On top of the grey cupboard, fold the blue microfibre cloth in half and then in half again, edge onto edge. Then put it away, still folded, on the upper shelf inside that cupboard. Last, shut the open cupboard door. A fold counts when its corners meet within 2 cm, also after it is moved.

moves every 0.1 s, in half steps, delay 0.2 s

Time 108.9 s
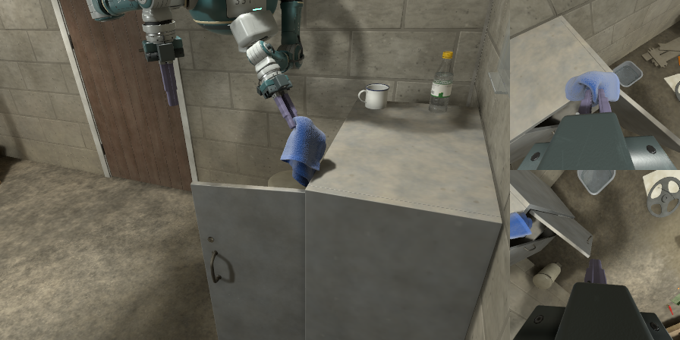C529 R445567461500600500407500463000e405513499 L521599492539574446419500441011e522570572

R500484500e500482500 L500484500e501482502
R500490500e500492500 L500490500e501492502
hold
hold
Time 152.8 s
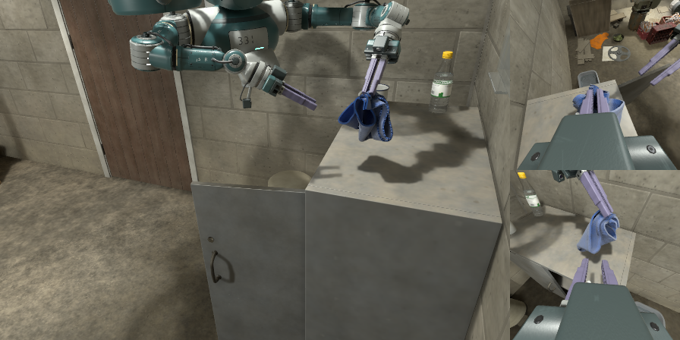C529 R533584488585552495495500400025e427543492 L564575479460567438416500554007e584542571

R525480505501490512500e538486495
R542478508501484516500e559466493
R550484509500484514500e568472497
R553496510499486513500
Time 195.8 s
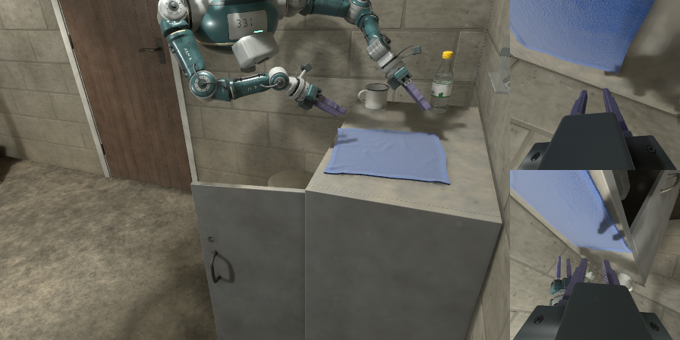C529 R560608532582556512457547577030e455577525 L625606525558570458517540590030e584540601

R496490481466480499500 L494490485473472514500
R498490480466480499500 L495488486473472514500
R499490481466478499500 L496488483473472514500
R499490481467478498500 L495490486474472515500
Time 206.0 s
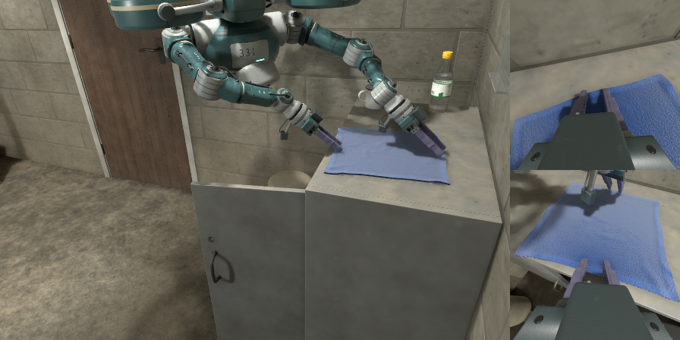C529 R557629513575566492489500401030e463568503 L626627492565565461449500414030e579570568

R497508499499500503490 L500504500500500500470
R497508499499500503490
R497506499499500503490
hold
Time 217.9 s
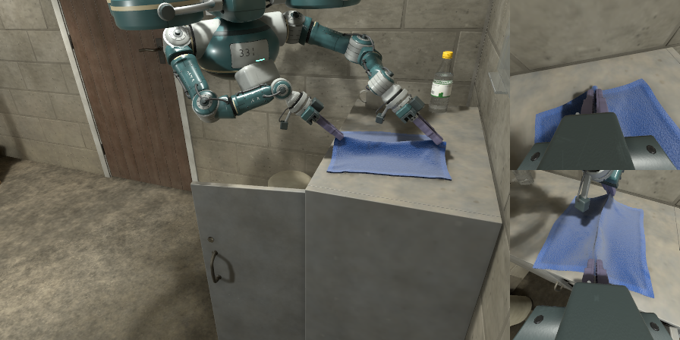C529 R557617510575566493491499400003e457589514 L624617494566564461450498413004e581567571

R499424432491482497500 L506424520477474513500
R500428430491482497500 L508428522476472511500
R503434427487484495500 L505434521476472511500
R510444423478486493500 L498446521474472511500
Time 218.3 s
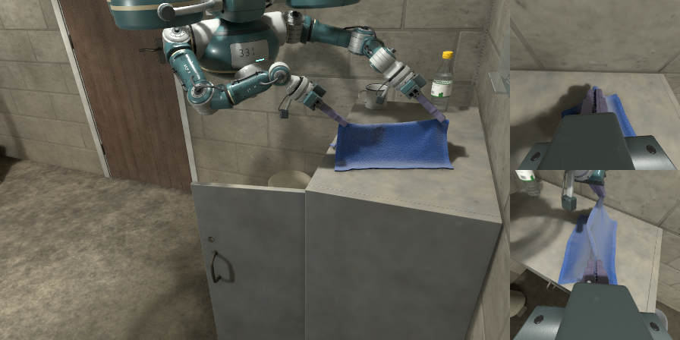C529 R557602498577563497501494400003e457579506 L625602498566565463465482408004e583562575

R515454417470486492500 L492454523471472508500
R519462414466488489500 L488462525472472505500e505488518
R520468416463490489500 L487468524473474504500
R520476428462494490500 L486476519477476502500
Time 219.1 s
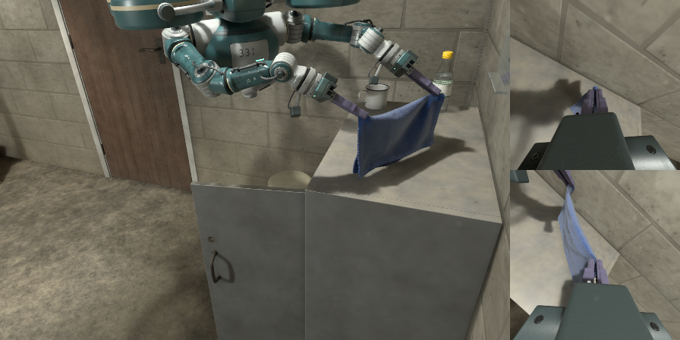C529 R563587470584553485512455411003e463565502 L621587505574558465499450413004e585558581

R518504466461510500500 L485502506485486496500
R519504468460510498500 L485502506486486497500
R517502469460510498500 L486504507486488497500
R516504470461510500500 L486506507486488497500
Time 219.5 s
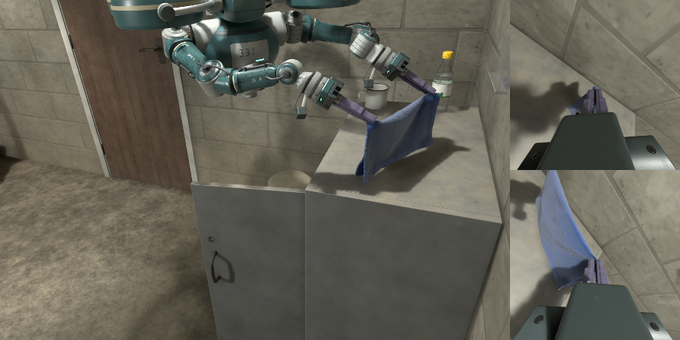C529 R566587463582546467507434425003e465566504 L618587507579552467505441419004e585560580

R511508473466508504500 L481510511483486497500
R501522484479504512500 L473524517480484499500
R491536494491502518500 L461536525478484503500
R481538504501500519500 L453540530483486514500
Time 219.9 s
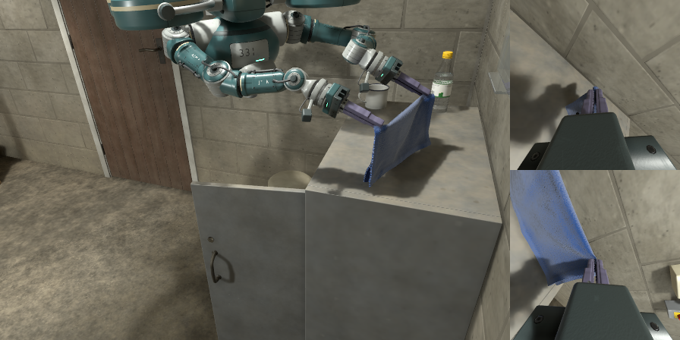C529 R569589457580537453504418443003e469567507 L615588509582548469511433426004e584562580

R472534509504498517500 L450534532490488524500
R469528512505498511500 L448528531497492531500
R467524513503498508500 L447526532505496535500e503486505
R465526517505496507500 L444528531512498538500e506488508
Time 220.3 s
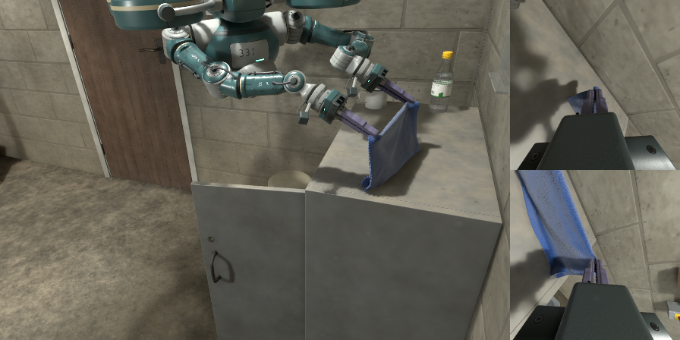C529 R565595458575546453513419443003e469568507 L606595514580553471524428435004e583566581

R461532517504496509500 L444532529515500539500e503492505
R458540517505496511500 L443542527516504537500
R455546519505496511500 L444546529518506536500
R455550519505494511500 L444550529519506535500
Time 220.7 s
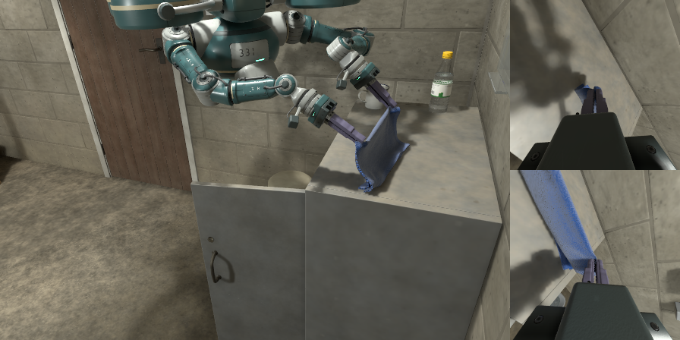C529 R558601461574551456519421441003e461572504 L595601520564573476541441431004e584564582

R453552520506494513500 L443550527518506534500
R452558521506496515500e463512492 L441558527517508527500
R448564524505496518500 L439564528514512520500
R447572525506496520500 L436572530512514514500
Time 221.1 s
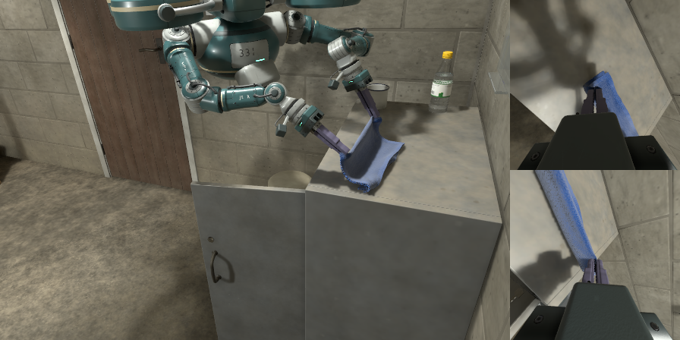C529 R549610465571558460527425439003e453576502 L584611525545588483550460423004e584565583

R447570525506494520500 L440570529511514509500
R458558520504496517500 L450556522509512506500
R470540513504498512500 L465540517505508504500
R485522506 L483520507
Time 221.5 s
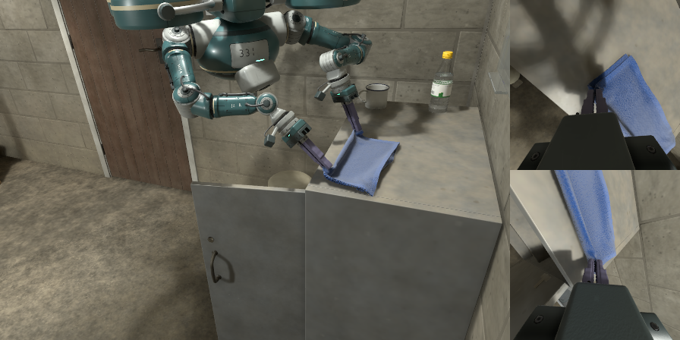C529 R539623470564568464537431437003e447579502 L572624531536592487545470416004e583569584

L495506503
hold
R502498499501500502500
hold
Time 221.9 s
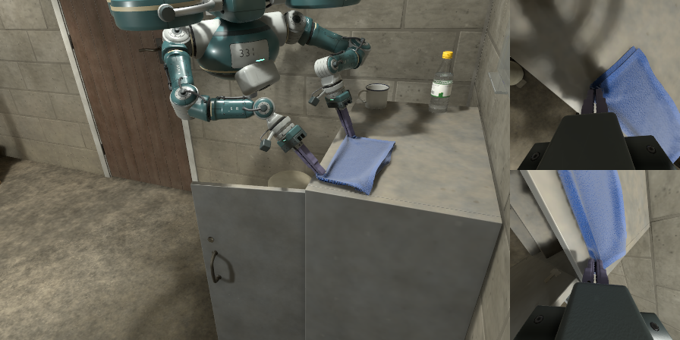C529 R536628471562570465540434437003e445581502 L569628532535593487544472415004e582572584

hold
R500500500
hold
R500500500500500500519 L500500500500500500518
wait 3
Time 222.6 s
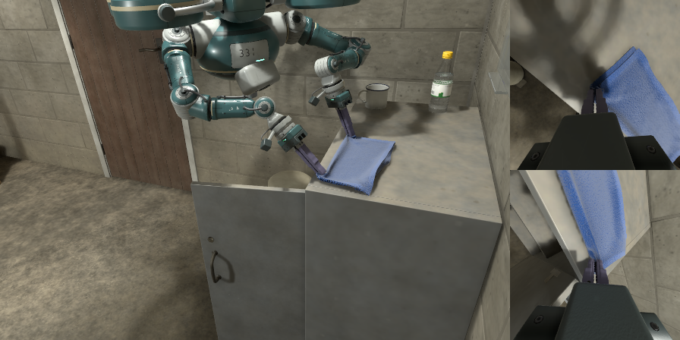C529 R536627471562571466540434436003e445580502 L569628532535593487544472415004e582572584

hold
hold
hold
hold
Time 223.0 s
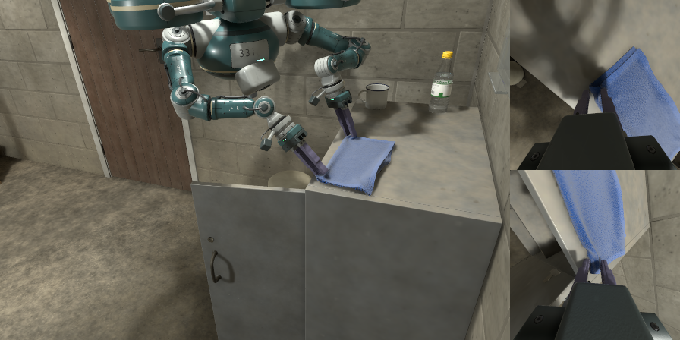C529 R536627471562571466540434437022e445580502 L569628532535593487544472415022e582572584

R499500503 L500498500
R499486503 L500484500
R502468506500500500504 L502466499502502499504
R509450516506502498500 L507452495503508501500
R520450532514506495505 L512450492504514502505
R533466555523512491500 L521466488508522504500
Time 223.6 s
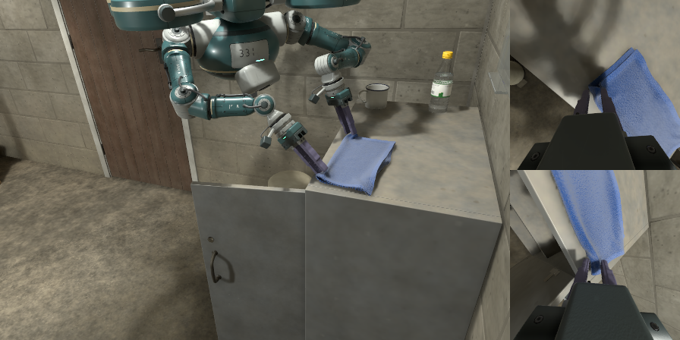C529 R536624471561571465540434437022e445579501 L569625532535593487543472414022e582571584

R542486571529516490506 L525486483509530506506
R547500582531516488500 L530500480510534508500
R547502582531516488500 L530502480510534508500
R547502582533516487500 L530502480511536505500
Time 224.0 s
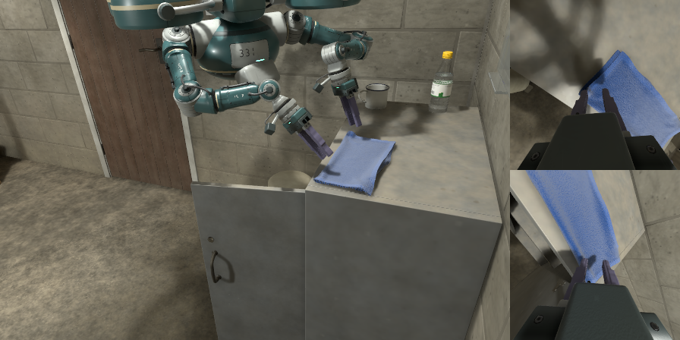C529 R542618480563572471533441426028e449579502 L572618530530594487532477408028e583567585

R547500579533518487500 L528502481511536505500
R549502581533518487500 L529502482511536505500
R550502582533516487504 L531502481510534508503
R547502582531516488500 L531502481510536508500e502488489
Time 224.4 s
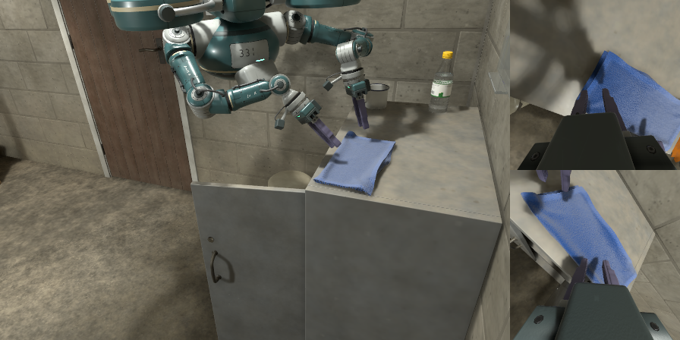C529 R551618496566572479519457412028e456583508 L578618526523596487510485402028e584565585

R541500574529514490500 L526502482509532506500
R529498548520510494500e521492510 L516500489507522503500
Re507474483
Re500464468
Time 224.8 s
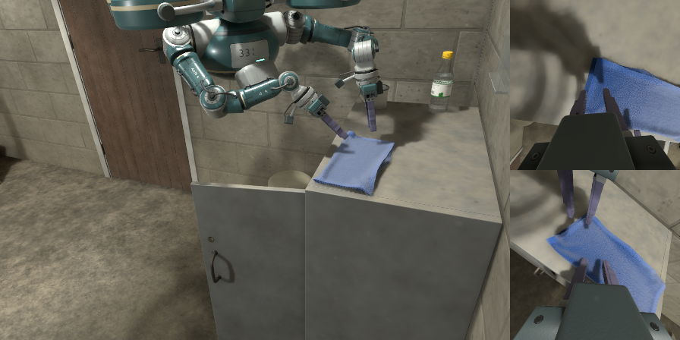C529 R560618512569571486507475403028e464586516 L584619522516598490488492401031e584563583

R501502504502500499500e501468473 L502500499500502500500
R516502530512506496500e514478493 L513502494504512502500
R532500553522510492500e527488511 L521502488505522504500
R529498548520508494500e525482507 L518502490505520504500
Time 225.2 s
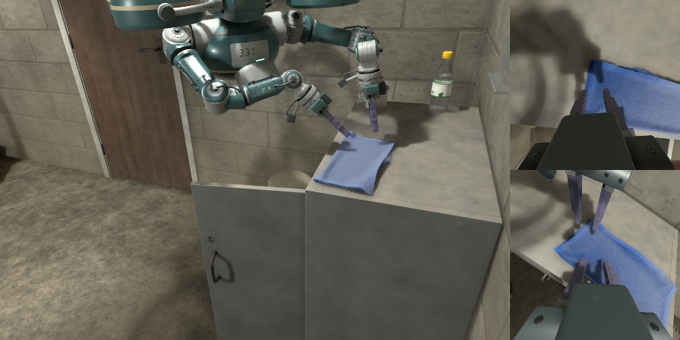C529 R561618514570570488504479402032e465581512 L585619522515598491484493402031e584563582

R513500523509504496500e516470491 L508500494
Re506462481
R500502500e507462483 L500500500500500500503
R511506519508504497500e514482500 L509500496503510501500
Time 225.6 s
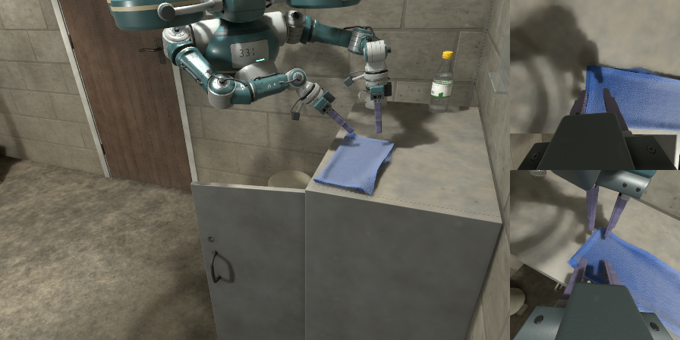C529 R566618522572569491498489401032e469577512 L587619520511599492473495404031e584563580

R524512542517508496500e524500520 L519502489507522503500
R524512542515508494500e522502521 L519500489507522503500
Re515486507 L510500493504512502500
Re508476494
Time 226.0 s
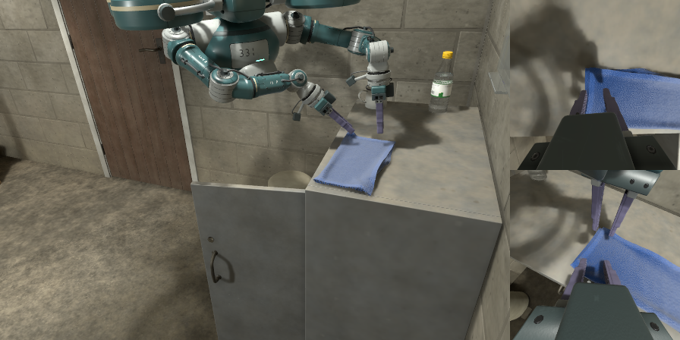C529 R568619525573568493495494400032e472573512 L589619519510599493467497406031e584563579

R501508502503500501500 L505508497503508501500
R503518508504500499500 L514514493504516502500
R503520508 L516522491505518504500
R502512503 L512526492504512502500
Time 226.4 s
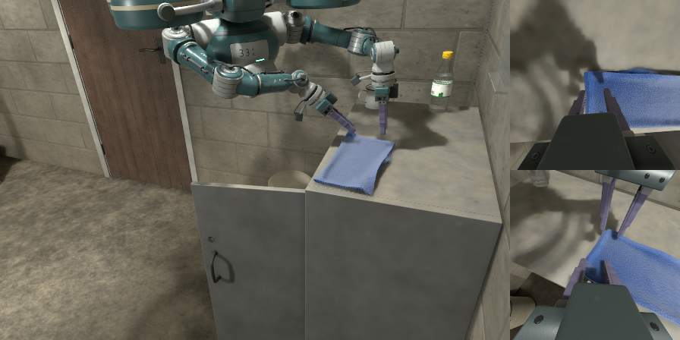C529 R570620528574567494493498400032e474570513 L591620518508600495460499408034e583563577

L505522497
hold
hold
hold
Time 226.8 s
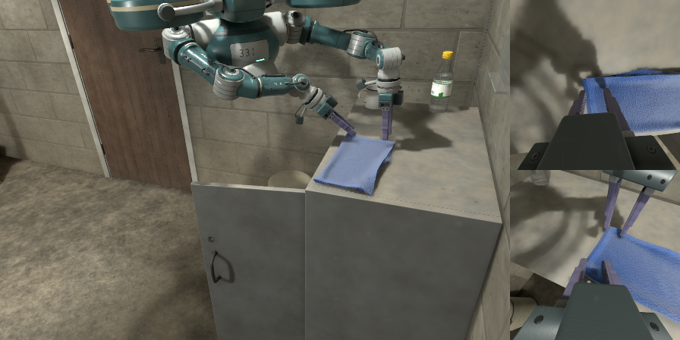C529 R570623529574567495493499400032e474572514 L593624516506600497452500412034e582565574

hold
R497508499500502500500 L501508497
R496518501 L498516494
R493528500 L497524492
R494530499 L495526493
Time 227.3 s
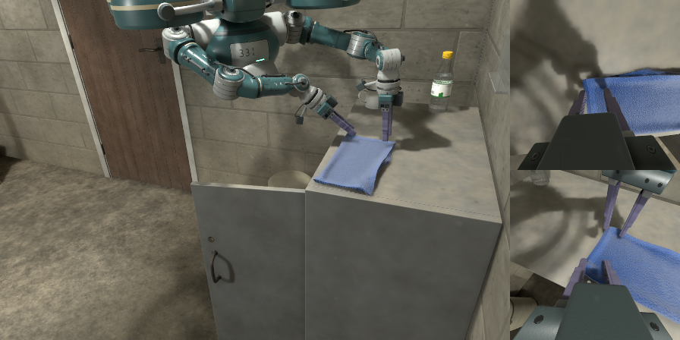C529 R570623529574567494493499400032e474572514 L593625517507600497453500412034e582565574

R497524499502500499500 L498522497498498501500
R498516501 L499514498
R498512501 L500508500
hold
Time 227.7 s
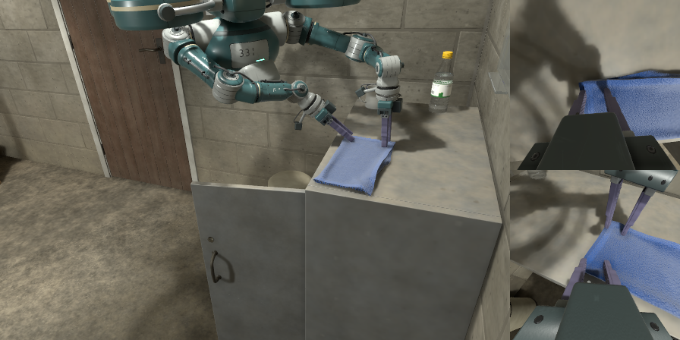C529 R569628529574567494493500400032e473575515 L593629515506600497453500412034e581567572

hold
R498508501
hold
R498508501499500503490 L498506501502500499490
R497508499499500503490 L500506500502500499490
R496508501499500503490 L500506500500500500490
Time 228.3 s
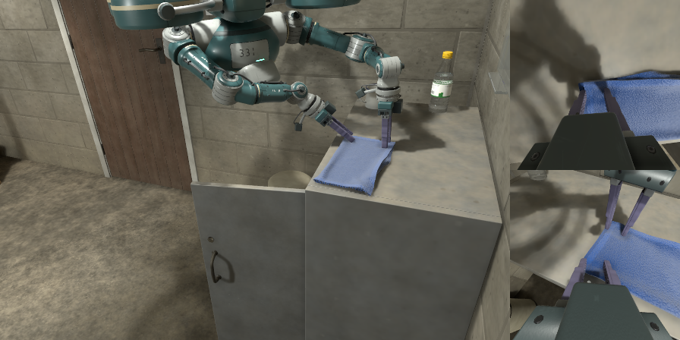C529 R569628529575566495493500400032e473576515 L593630515506600496453499412033e581567573

R496508501501500502490
R497508502501500502490 L499508503500500500490
R497508502499502503490 L498506504502500499490
R497508502501502504490 L499506503502500499490
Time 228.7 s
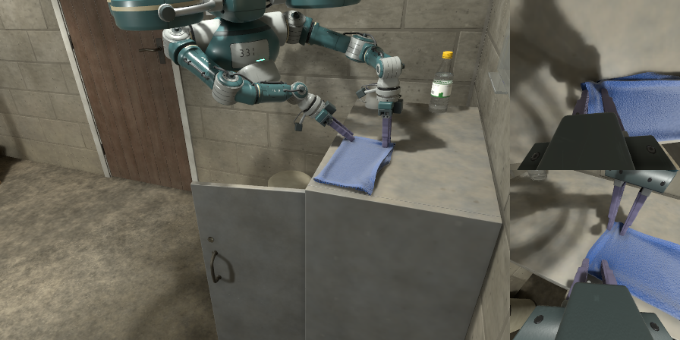C529 R569628529575566495493500400023e473576515 L593630515506600496453499412024e581567572

L499508503502500499491
R496510501501500502492 L499508503500500500493
R494510502499500503493 L498508504500500500495
R494508502499500503495
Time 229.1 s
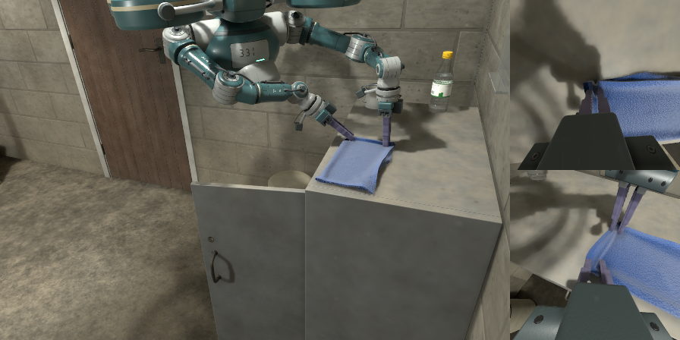C529 R570628529575566494492500400010e473576515 L593630515506600496453500412009e581567572

hold
R496510501
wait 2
R493510500501500502490
hold
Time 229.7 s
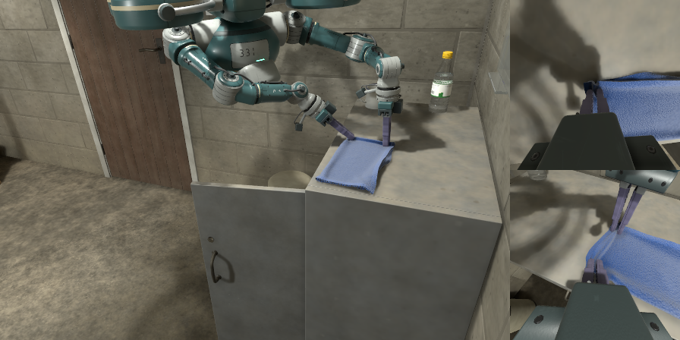C529 R570628529575566494493500400004e473576515 L593630515506600496453499412007e581567573

hold
R496510501501502504500
hold
hold
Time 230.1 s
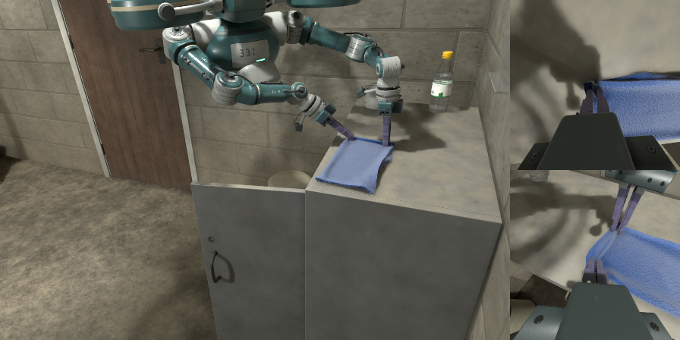C529 R570628529576565495493500400003e473576515 L593630515506600496453499412007e581567573

R493498497 L497496499
R490486492501502504500 L495484496500500500500
R487464485501504504500 L491462487496500501500
R489446481499506503500 L491446480494500502500
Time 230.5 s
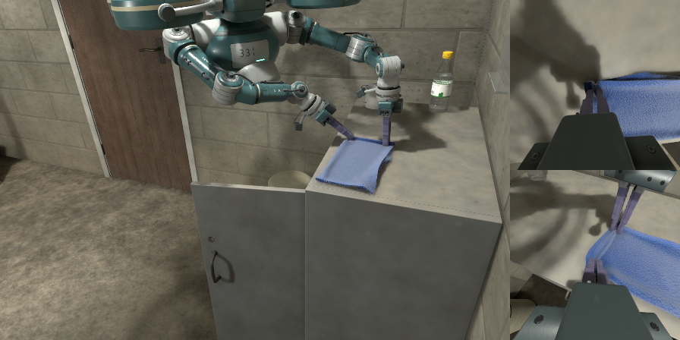C529 R569628529575566494492500400003e473576515 L593629515506600496453500412007e581567572

R490446482 L494446480494500502500
R494462487501504502500 L495462486496500501500
R495480493 L497480495
hold
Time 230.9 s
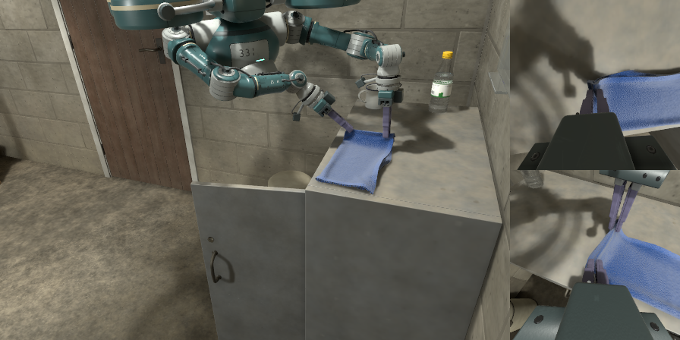C529 R567619525573567492489500401003e472572511 L591620512505600493453496412007e582565571

L500500500
hold
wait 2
R497492492500502500500 L498490490497500499500
R492478481500506500500 L492478478496502498500
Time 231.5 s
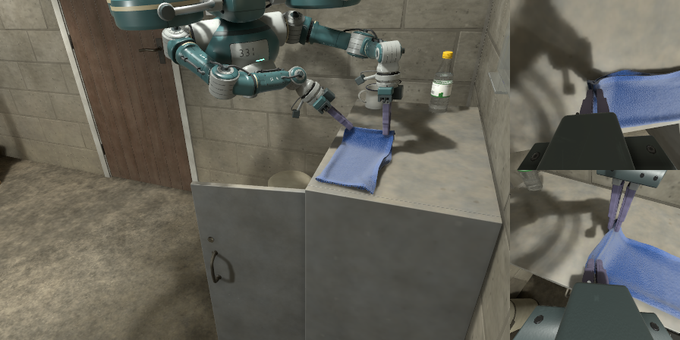C529 R567617525573568492488500401003e471570510 L590618511505600492453496412007e582564571

R485460464500510500500 L485460461493502497500
R478446450502514499500 L480448450491502497500
R472442439501516497500e472466466 L474442438486500497500
R468448432501520497500 L469448431483502497500
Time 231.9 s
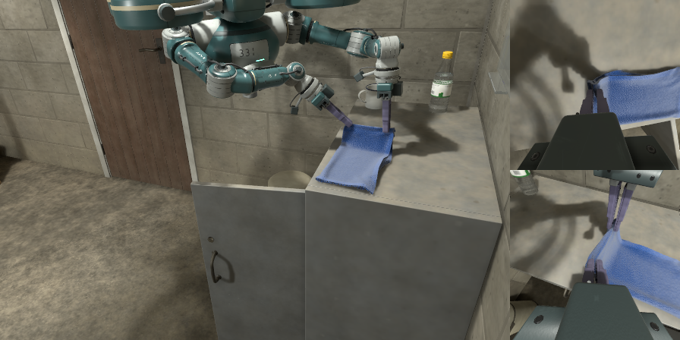C529 R565612520573568488484500401003e470568508 L589613506506599489452493413007e581563569

R463464426502522499500 L466462426483502497500
R460478421503524501500 L464478423483502497500
R459500419501522502500 L463498421482502498500
R460518421500522500500 L463516421482502498500
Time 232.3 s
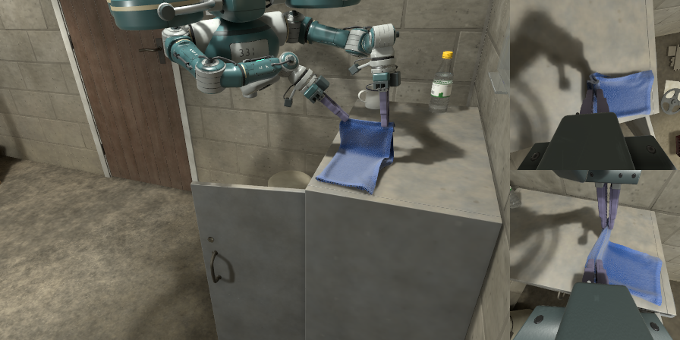C529 R559603507572567480471502404003e464563502 L583604493508598479451486414006e578560561

R462534427502522499500 L466534426483502500500
R462542431502520499500 L468542432484502501500
R471538447500516500500 L476536448487500502500
R479530463500512500500 L485526464490500500500
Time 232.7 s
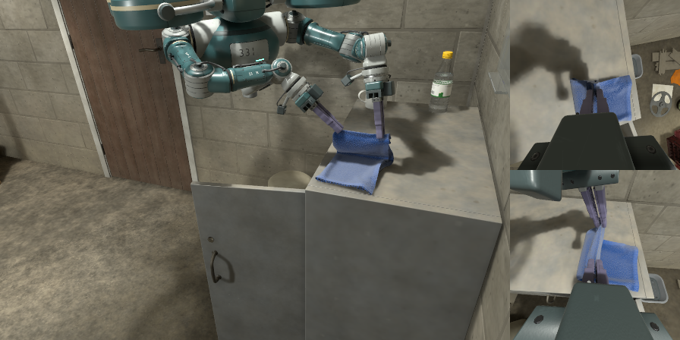C529 R551606492568567470458503409003e457565499 L575608478508595469450477417006e572562552

R490516482 L495512482
R495508493
L502500499
L503500501498500501500
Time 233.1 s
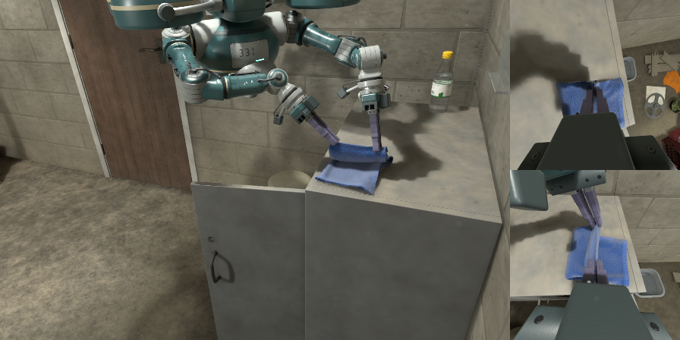C529 R548611485566566466452503412003e453568498 L572612472508593464450472418006e569565549

hold
hold
R498508497501502502500 L499506496499500498500
R495516489501504502500 L496512488497502499500
R491528480501510502500 L490524478494504499500
